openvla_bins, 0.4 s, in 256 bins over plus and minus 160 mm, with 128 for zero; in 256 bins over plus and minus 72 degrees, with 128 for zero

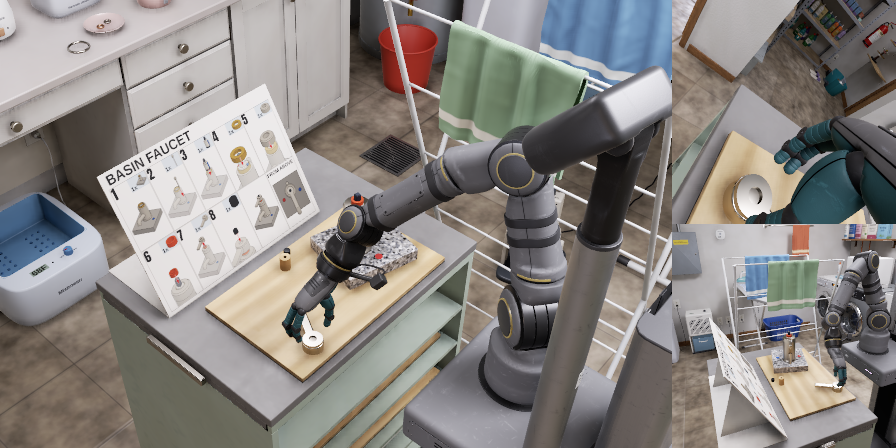R -43 186 1526, 0 75 66, -86 33 -38, 48, tips 13 9 105, 20 70 106, 6 69 106. Base. Camera 1212, 0 -75 -66

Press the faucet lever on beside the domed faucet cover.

129 146 143 127 128 127 151 128 128 128 128 128 128 128 128 128 128 128 128
